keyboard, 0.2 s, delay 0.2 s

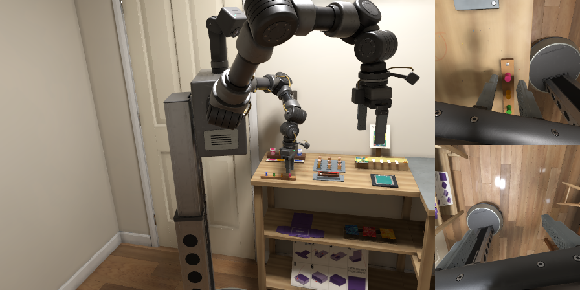R 365 277 834, 0 100 0, -5 0 -100, 110. L 314 704 1618, 0 100 1, -55 1 -83, 33. Base. Camera 1611, -3 32 95, 100 8 0

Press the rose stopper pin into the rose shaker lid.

L> d1 f4 s1
